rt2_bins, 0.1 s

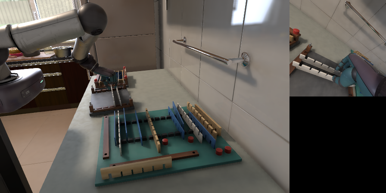R 413 323 92, 13 1 -99, 99 -7 13, 9, tips 15 30 125, 15 64 125, 6 44 68, -10 41 61, -22 40 58. Base. Camera 490 -651 437, 10 91 -40, 99 -13 -6

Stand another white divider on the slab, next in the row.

0 140 115 130 127 129 126 234 128 128 128 128 127 128 128 128 128 128 128 128 128 128 129 128 128 128
